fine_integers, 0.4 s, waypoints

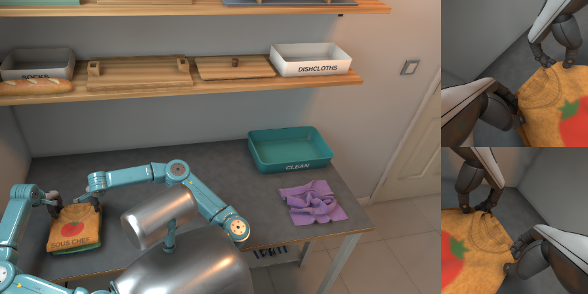R 621 100 865, -11 7 -99, 99 -11 -12, 18, tips 15 30 124, 21 63 125, 4 64 125. L 671 235 864, -16 -1 -99, -84 52 13, 15, tips 15 -32 125, 21 -63 125, 4 -61 126. Base. Camera -342 264 1950, 59 -49 -64, -59 -80 7
62101,10001,86468,-22481,-20140,591,1845,1490,3019,12434,2078,6344,12522,405,6384,12503,67081,23483,86385,14626,-26179,-1010,1520,1513,-3208,12471,2081,-6332,12532,391,-6124,12565,0,0,0

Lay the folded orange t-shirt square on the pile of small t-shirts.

61530,10056,86409,-22476,-20127,622,547,1498,3644,12441,2078,5604,12528,406,5645,12509,66586,23702,86399,14616,-26174,-1013,0,1502,-4050,12489,2084,-5608,12551,389,-5185,12582,33,30,-4
